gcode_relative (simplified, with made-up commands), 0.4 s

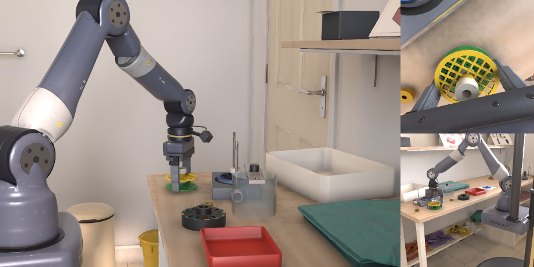R 452 301 17, 1 0 -100, -50 -87 -1, 84. Camera 162 -1097 391, 24 96 -16, 97 -24 0

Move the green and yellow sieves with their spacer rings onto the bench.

G91 G1 X-0.1 Y-0.1 Z-2.7 A0.0 B0.0 C0.0 S74.3
